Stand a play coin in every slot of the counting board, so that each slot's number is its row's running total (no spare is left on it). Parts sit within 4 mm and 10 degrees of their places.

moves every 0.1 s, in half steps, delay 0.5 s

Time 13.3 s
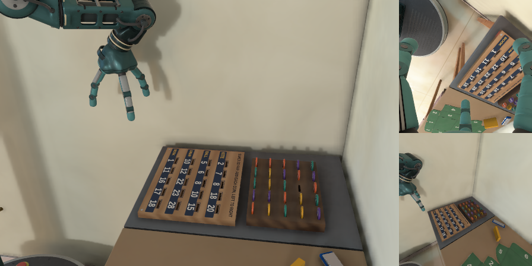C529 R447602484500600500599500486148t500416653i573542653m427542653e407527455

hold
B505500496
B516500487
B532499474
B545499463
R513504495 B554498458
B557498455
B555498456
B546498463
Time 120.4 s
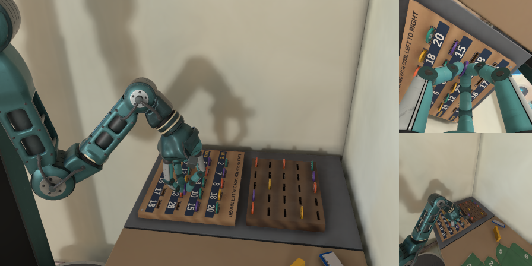C529 R485636434503600500402503518001t500489652i507504650m494504650e415618425

hold
R501508498
R501514498
R501518498
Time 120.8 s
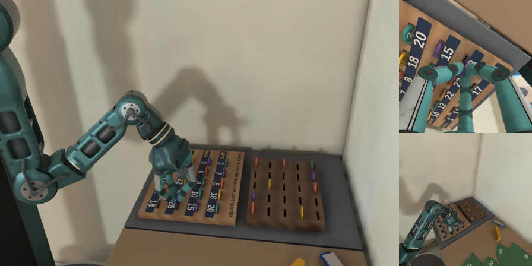C529 R481642434503600500402503517001t500489652i507504650m494504650e407619424

R500516500
hold
hold
R500500500
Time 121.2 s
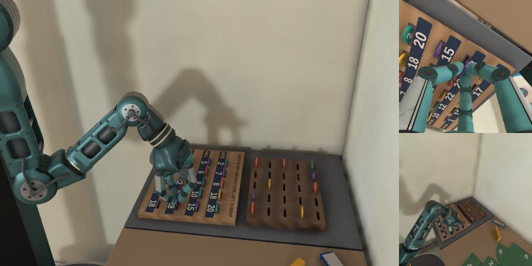C529 R481642434503600500402503517001t500489652i507504650m494504650e407619424

hold
Rt500512494i490494493m511494493
R500502500t500504498i496498498m504498498
Rt500499500i501500500m499500500
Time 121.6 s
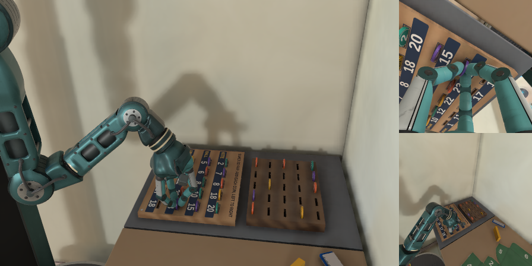C529 R481645434503600500402503517001t500489652i507504650m494504650e406619423

R500502500t500499500i501501500m499501500
Rt500499500i502501500m498501500
R500498500t500498500i502501500m498501500
R500492500t500494499i506503500m494503500
R500480500t500493499i508504501m493504501
R502470501t500496500i506504502m493504502
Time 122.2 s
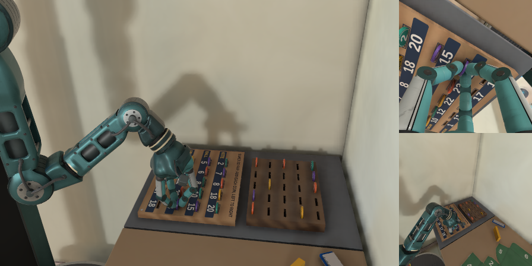C529 R481646434503600500402503517004t500487653i507504650m493504651e405619423

R510462507
R523460517i502501501
R546470534499500502500
R566484549
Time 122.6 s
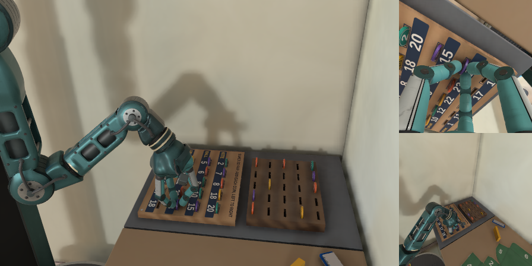C529 R481645434503600500402503517009t500484653i510506650m490506650e406619423

R578492556
R583498560
R583500560502500501500
R583500560
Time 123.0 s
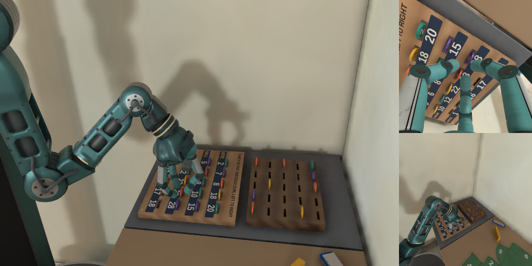C529 R485637436503600500402503518022t500480653i516509652m484509652e412618425

R585498561
R583500560500500500500
R580500557
R577500553
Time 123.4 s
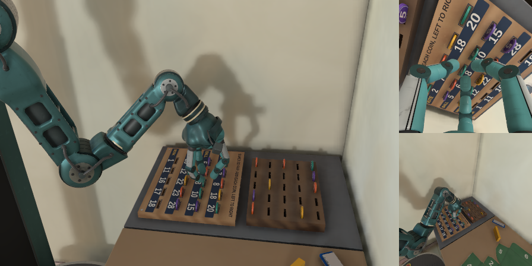C529 R499635447502600499402502518022t500480653i517510652m484509652e430615432

R564502548
R551504538
R533508523
R520510513502500501500
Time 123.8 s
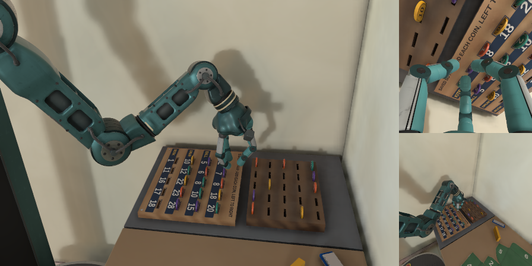C529 R519635462500600499402500518022t500480653i517510652m484509652e445607440

R508508506
hold
hold
hold
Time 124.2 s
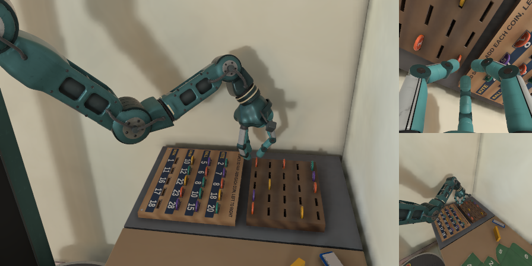C529 R532636472500600499402500518022t500480653i517510652m484509652e457597447

R500514500
R500528500t500504499i498499500m502499500
R498528499t500506499i496498500m504498500
R499520497t500505500
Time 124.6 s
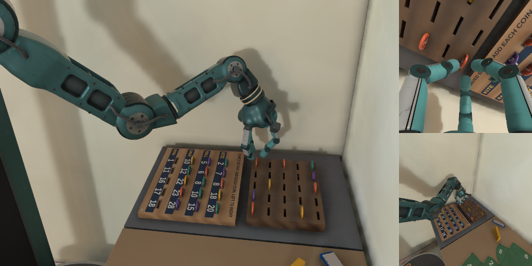C529 R534637473499600500402499517022t500480653i517510652m484509652e459595448

R501510498t500504500i496498500m504497500
Rt500504500i496498500m504497500
Rt500505500i496498500m504497500
Ri496498500m505497500
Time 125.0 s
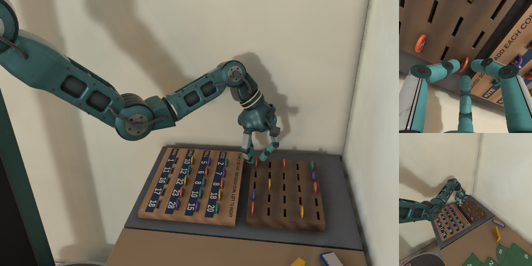C529 R534641473499600500402499518020t500482652i516509652m484509652e458595448

R500492500t500502499i497498498m503498498
R500486500t500507496i490494494m510494494
R500478500t500513492i484491490m516491489
R496474500t500516491i485491490m516490489
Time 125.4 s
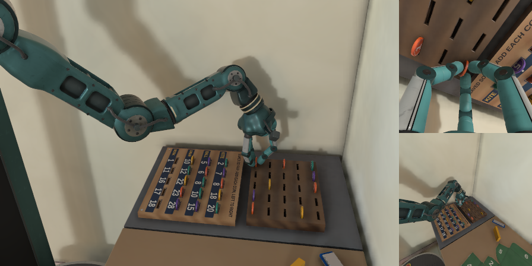C529 R534643473499600500402499517009t500487652i512507652m489506653e458596448

R481468505t500517491
R461466509
R433474514499500497500t500516492i488492492m514491491
R409488519i488492492m514491491
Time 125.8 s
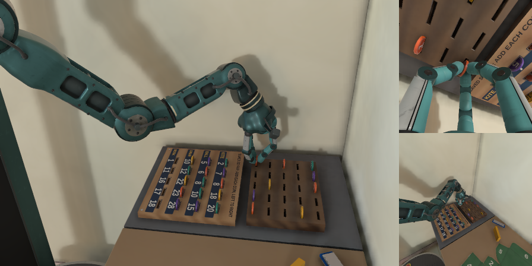C529 R534641473500600500402500518004t500488653i509505651m492505652e458596448

R394498521t500516491i488491492m513491491
R391500520i488491492m513491491
R390502522500500500500i488491492m513490491
R390502522i489491492m513490491
